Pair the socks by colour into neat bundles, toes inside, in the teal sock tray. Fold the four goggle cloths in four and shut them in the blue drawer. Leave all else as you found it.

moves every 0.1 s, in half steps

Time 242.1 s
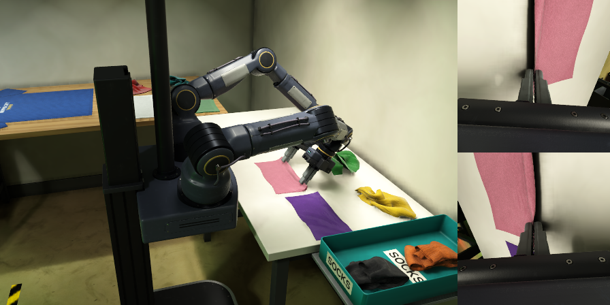C527 R572693569447584486581555521002e568611514 L560693612448584486419446479002e532591618

hold
R503498499500500500514 L503498499502500501514
R506496501 L506496501
L504496500500500500500
hold
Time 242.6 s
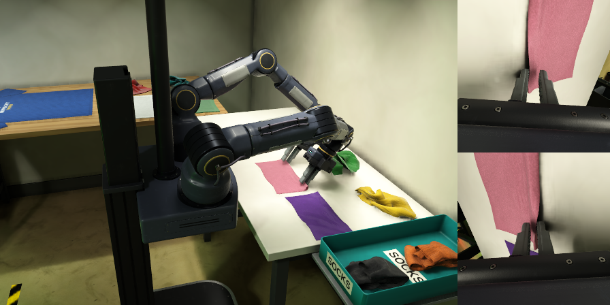C527 R572692569447584486581555521016e567611515 L561693613447584486419446479016e533592617

hold
hold
hold
R504496500502500496500 L503498499501500498500
R509496500503500495500 L508496502501500494500
R513494500503500490500 L514494503503500490500
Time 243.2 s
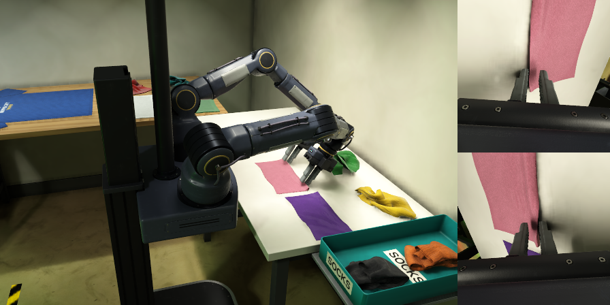C527 R574692569449585487583552521016e567610515 L563692613450586487417448478016e532591617

R517492502502500488508 L516490504504500488507
R518486505505500482500 L517486502505500482500
R514480503505500478519e503466486 L515480501505500478519
R509470500506500476500 L511470501506500476500
R507466499506500476521 L506464501506500476524
